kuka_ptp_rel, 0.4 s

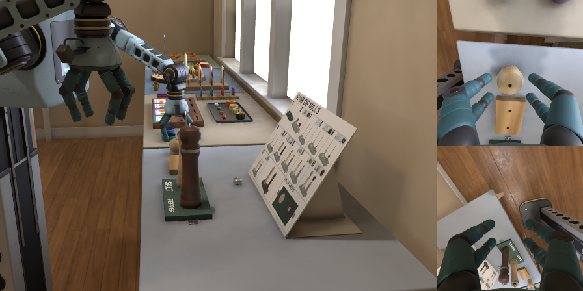R joints 115 95 -89 130 -74 111 50, 314 -360 342, 0 0 -100, -98 21 0, 48, tips 18 -32 131, 19 32 131, -19 32 131, -19 -32 131. L joints 96 103 -126 123 -108 66 42, 297 419 69, 0 0 -100, 95 30 0, 57, tips 19 37 130, 19 -37 131, -19 -37 131, -19 36 131. Torso joints 754. Base. Camera 606 -1130 542, -10 95 -31, 99 11 1

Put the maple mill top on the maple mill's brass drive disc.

R: GRIP(48.0)
L: PTP_REL {A1 -8.39, A2 -4.71, A3 2.44, A4 -3.23, A5 -0.80, A6 -6.67, A7 2.41}
L: GRIP(57.8)
